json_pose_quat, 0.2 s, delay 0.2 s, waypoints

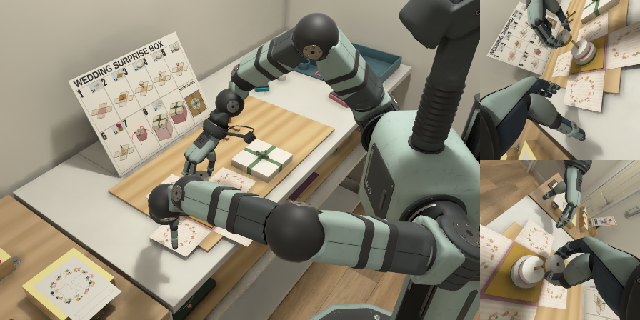R 507 -184 115, 1 -1 -100, 82 57 1, 30, tips 13 18 105, 20 61 105, 6 61 105, -8 35 49. L 577 -28 92, 0 0 -100, -25 97 0, 81, tips 13 10 103, 18 -89 104, 3 -89 105, -11 -90 102. Base. Camera 468 718 880, -5 -78 -62, -100 6 1
{"right": {"position": [0.507, -0.184, 0.115], "rotation": [0.009, 0.464, 0.886, 0.000], "gripper": 0.030, "thumb": [0.013, 0.018, 0.105], "index": [0.020, 0.061, 0.105], "middle": [0.006, 0.061, 0.105], "ring": [-0.008, 0.035, 0.049]}, "left": {"position": [0.577, -0.028, 0.092], "rotation": [0.002, -0.126, 0.992, 0.000], "gripper": 0.081, "thumb": [0.013, 0.010, 0.103], "index": [0.018, -0.089, 0.104], "middle": [0.003, -0.089, 0.105], "ring": [-0.011, -0.090, 0.102]}, "base": [0.000, 0.000, 0.000]}

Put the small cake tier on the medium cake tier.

{"right": {"position": [0.497, -0.179, 0.112], "rotation": [0.007, 0.464, 0.886, -0.001], "gripper": 0.016, "thumb": [0.014, 0.025, 0.103], "index": [0.020, 0.058, 0.104], "middle": [0.006, 0.059, 0.104]}, "base": [0.000, 0.000, 0.001]}
